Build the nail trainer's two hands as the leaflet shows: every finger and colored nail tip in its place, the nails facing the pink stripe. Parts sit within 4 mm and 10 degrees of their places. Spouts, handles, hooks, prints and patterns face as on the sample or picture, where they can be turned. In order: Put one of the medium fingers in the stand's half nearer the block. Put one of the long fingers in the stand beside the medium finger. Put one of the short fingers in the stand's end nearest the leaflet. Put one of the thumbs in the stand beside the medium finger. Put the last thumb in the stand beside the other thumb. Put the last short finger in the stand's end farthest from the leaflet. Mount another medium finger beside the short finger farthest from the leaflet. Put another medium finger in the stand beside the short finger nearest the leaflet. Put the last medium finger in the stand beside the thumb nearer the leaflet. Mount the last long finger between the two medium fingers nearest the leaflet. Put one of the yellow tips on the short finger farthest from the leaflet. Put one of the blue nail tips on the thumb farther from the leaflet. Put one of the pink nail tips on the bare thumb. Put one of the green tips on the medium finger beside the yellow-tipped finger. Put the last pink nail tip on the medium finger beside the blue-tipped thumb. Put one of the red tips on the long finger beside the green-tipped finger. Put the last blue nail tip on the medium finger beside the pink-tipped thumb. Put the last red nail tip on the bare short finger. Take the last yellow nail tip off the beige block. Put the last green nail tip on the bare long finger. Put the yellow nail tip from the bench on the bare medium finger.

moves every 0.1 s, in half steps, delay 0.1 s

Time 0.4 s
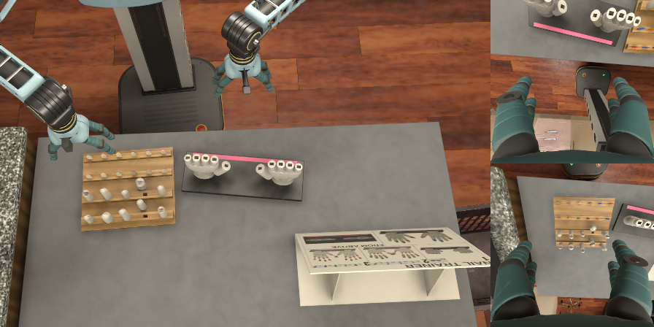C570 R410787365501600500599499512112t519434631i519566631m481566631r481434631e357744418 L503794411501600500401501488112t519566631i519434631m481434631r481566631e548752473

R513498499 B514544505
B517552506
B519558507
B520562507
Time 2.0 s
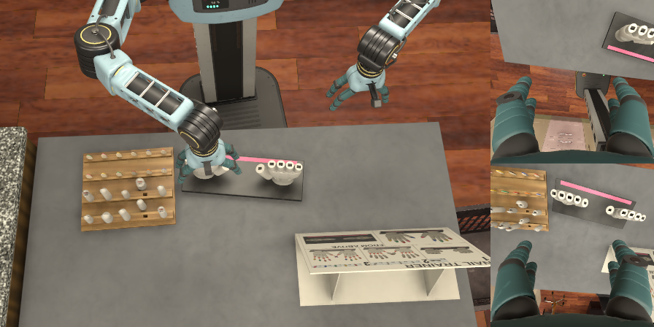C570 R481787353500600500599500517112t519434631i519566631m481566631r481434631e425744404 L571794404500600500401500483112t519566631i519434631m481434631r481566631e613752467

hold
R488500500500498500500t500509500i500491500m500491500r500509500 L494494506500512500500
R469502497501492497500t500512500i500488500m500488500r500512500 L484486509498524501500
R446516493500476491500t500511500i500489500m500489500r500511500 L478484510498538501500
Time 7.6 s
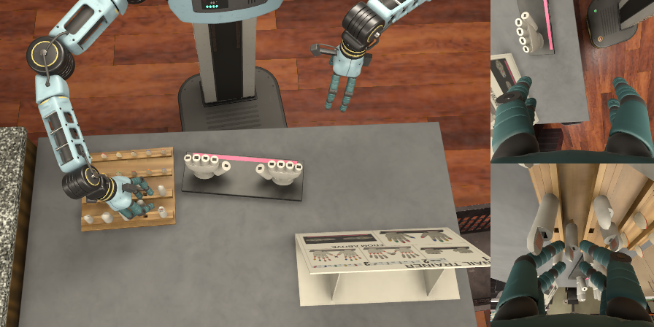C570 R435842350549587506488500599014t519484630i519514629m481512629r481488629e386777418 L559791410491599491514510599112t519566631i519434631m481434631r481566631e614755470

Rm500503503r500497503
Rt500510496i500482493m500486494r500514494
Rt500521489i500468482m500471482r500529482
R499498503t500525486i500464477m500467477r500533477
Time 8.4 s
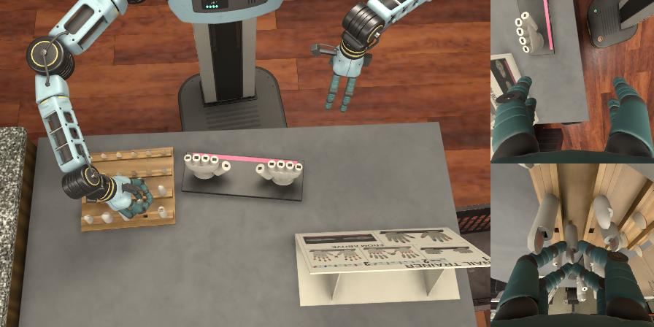C570 R435841350549587506488500599011t519486629i519514630m481505627r481495627e386776419 L559791410491599491514510599112t519566631i519434631m481434631r481566631e614755470

R501442502t500521490
R499446503e496476500
R499460503
Rt500521490i500468480m500477484r500523484
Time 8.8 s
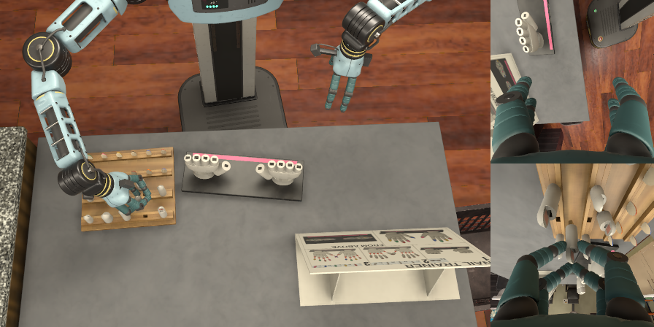C570 R435832350549587506488500599011t519486629i519514630m481505628r481495628e385773419 L559791410491599491514510599112t519566631i519434631m481434631r481566631e614755470

hold
Rt500520491i500469481m500478485r500522485
R501498502t500519491m500478486r500522486
Ri500469482
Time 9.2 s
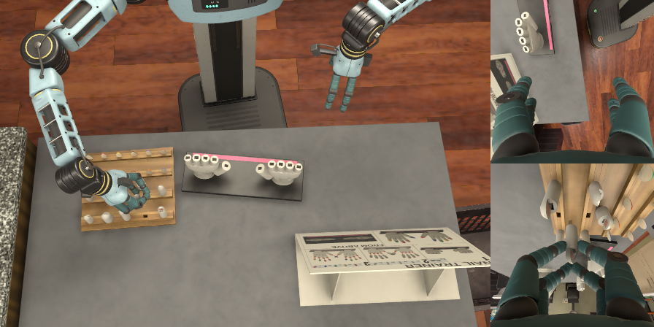C570 R435830350549587506488500599011t519486630i519514630m481505628r481495628e385772419 L559791410491599491514510599112t519566631i519434631m481434631r481566631e614755470

hold
Ri500470482m500479486r500521486
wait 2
R507482505 L496500505497516499500
R517462511501504502500 L494500506496530497500
R545438523500512504500 L490498508495542498500
R575426537500522509500 L491498509494548497500e499494503
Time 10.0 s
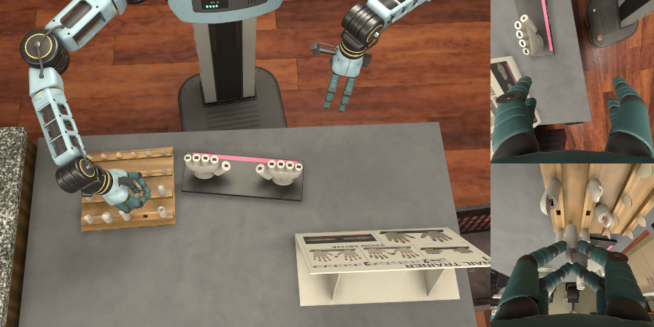C570 R437827351549587506489500599011t519486630i519514630m481505628r481495628e384771420 L559791411491599491523511597112t519566631i519434631m481434631r481566631e614755470

R603426551501530511500 L491498509492548498500
R621434559502536512500 L491498509492548498500
R631444565501540511500 L490498508492548498500
R637452566500540509500 L490500508494548497500
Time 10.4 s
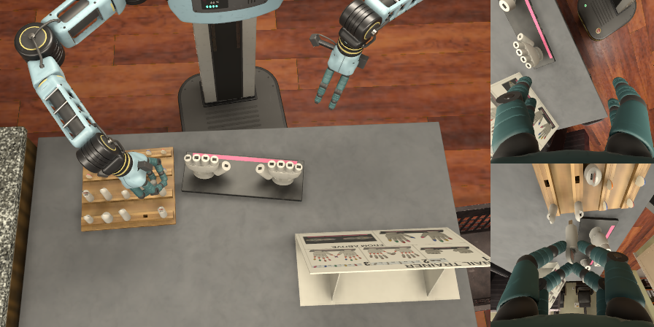C570 R452816358543590498506499600011t519486630i519514630m481505628r481495628e383766420 L557791412490599489548514587112t519566631i519434631m481434631r481566631e614754471

R637462566499540510500e542470464 L490500508494548497500
R634470566498540508500e552466458 L490500508494548497500
R621482563498536505500e560470456 L490498508492548498500
R603492555499528503500e556484460 L490498508492548498500
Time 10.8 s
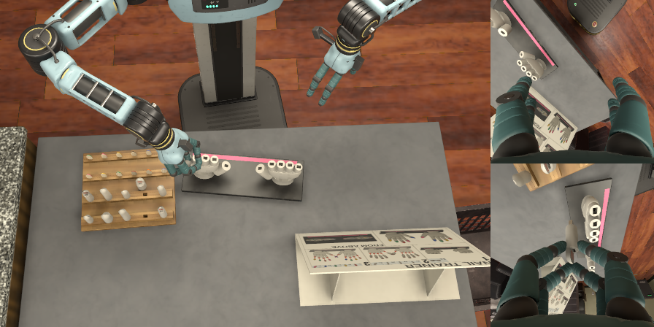C570 R474810367537592488528501596011t519486630i519514630m481505628r481495628e391761414 L556791412489599489570516570112t519566631i519434631m481434631r481566631e614755471

R576506543500518500500e549494469 L489498508492548498500
R548516529500510500500 L488500507491548496500
R523520517500504500500 L488500507491548496500
R507516508 L488498507491548496500
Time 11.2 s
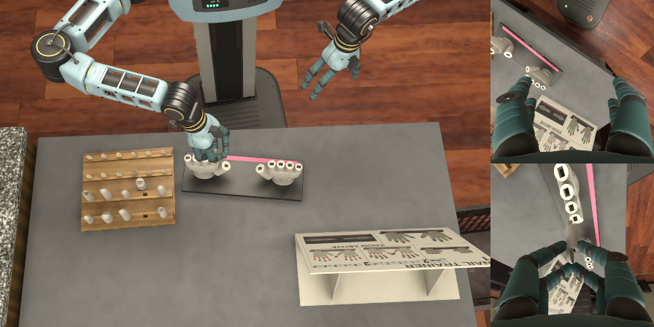C570 R487811373534593484538502593011t519486630i519514630m481505628r481495628e397761410 L554791413487598487586517548112t519566631i519434631m481434631r481566631e615755472

L488498507491548496500
Rt500518492i500469482m500479487r500521487 L489500508493548495500
L489500508491548496500
L489500508491548496500
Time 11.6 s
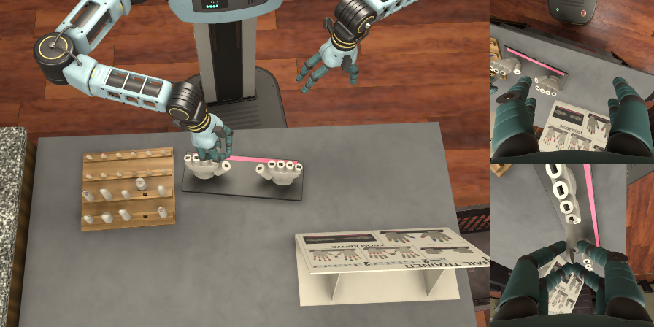C570 R487813374534593484538502593011t519486630i519514630m481505628r481495628e397761409 L552791414486598486596517522112t519566631i519434631m481434631r481566631e615756472

L489500508490546494500
L490500508490546494500
L489500506490546494500
L489500506490548494500
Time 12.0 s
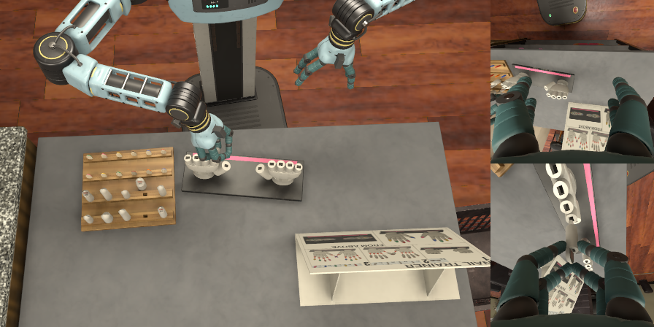C570 R487813374534593484538502593011t519486630i519513630m481505628r481495628e397761409 L551791415485598485599514495112t519566631i519434631m481434631r481566631e615756472

L488500507490548494500
R499500503 L489500508490548494500
L489500508490548494500
L489500508490548494500e499494503
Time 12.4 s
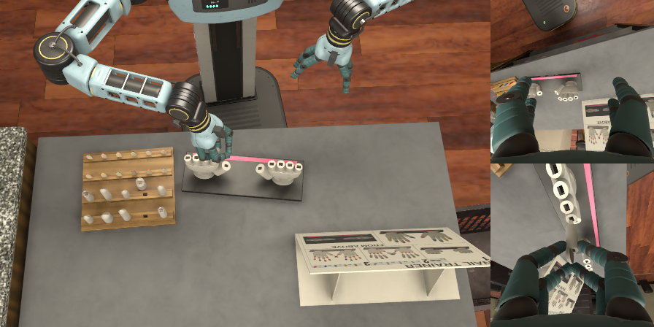C570 R487813374534593484538502593011t519486630i519513630m481505628r481495628e397761409 L549791416484597483594510469112t519566631i519434631m481434631r481566631e615757473

L489500508490548494500
L487502509490546494500
L482504510490546494500
L481506511490542494500
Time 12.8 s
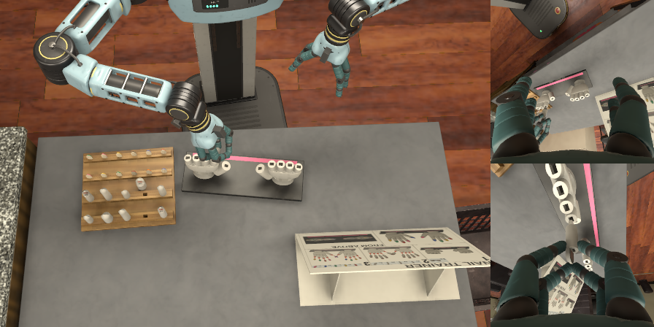C570 R487813374534593484538502593011t519486630i519513630m481505628r481495628e397761409 L547792417482597482583505444112t519566631i519434631m481434631r481566631e615756473

L482506510493534495500
L489508508
L494506506497510499500
hold
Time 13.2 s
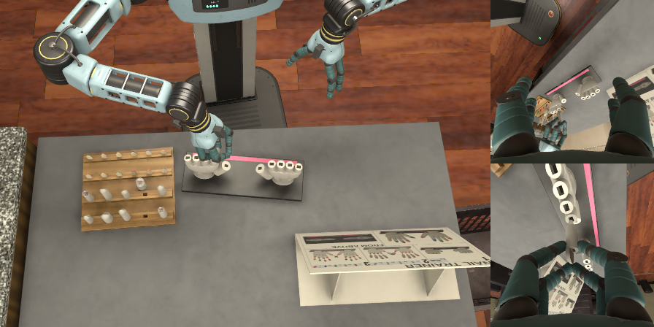C570 R487813374534593484538502593011t519486630i519513630m481505628r481495628e397761409 L545793418482597482572501430112t519566631i519434631m481434631r481566631e615756473

hold
hold
hold
R497502504
R497508504497500499500
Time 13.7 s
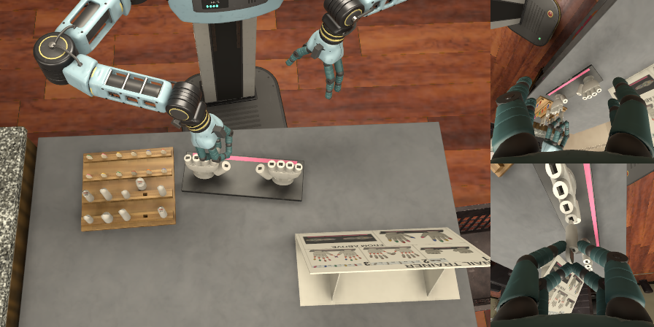C570 R487813374534593484538502593011t519486630i519513630m481505628r481495628e397761409 L545793418481596482571500430112t519566631i519434631m481434631r481566631e615757473

R497512504
R496512502
R496514502
R495516503
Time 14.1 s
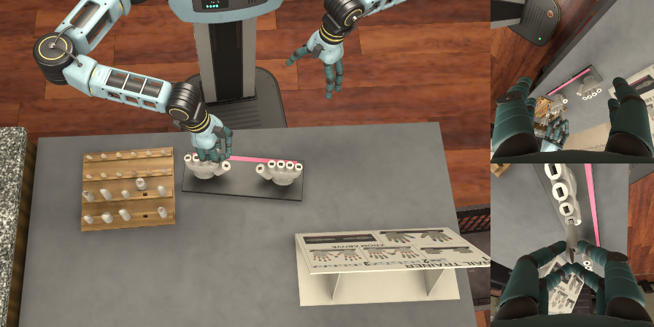C570 R487815374534592483538503593011t519486630i519513630m481505628r481495628e396762410 L545793418481596482571500430112t519566631i519434631m481434631r481566631e615757473

R495520503
R495522503
R495526503
R496526500
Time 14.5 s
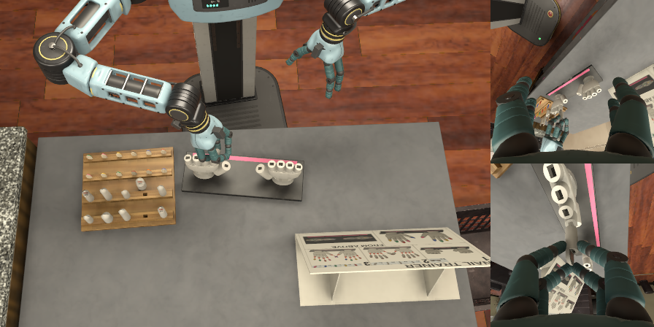C570 R487817374534592483538503593010t518486630i519513630m481505628r481495628e396763410 L545793419481596481571500430112t519566631i519434631m481434631r481566631e615757473

hold
Ri500479488m500480488r500520488
Rt500513494i500481489m500482489r500519489
Rt500512495i500482490m500483490r500518490 L497498499
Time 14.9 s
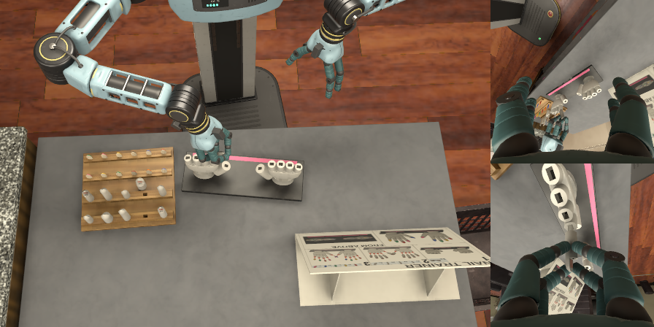C570 R487818374534593483538503593001t518490628i519507628m481505628r481495628e396763410 L545793419481596481571500430112t519566631i519434631m481434631r481566631e615757473

Ri500483491m500483491r500517491
Rm500484491
Rt500511496i500484492r500516491
hold
